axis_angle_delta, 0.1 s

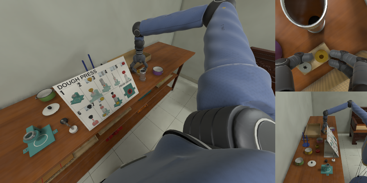R 772 -463 831, 0 0 -100, 45 89 0, 45, tips 0 -34 159, 15 33 160, -15 33 160. Base. Camera 124 -49 1354, 58 -36 -73, -52 -85 0

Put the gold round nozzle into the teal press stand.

position: 0.0 0.0 0.0; rotation: 0.67 -0.72 0.20 0.1; gripper: 3.9; thumb: 0.0 0.4 0.0; index: 0.0 -0.4 0.0; middle: 0.0 -0.4 0.0
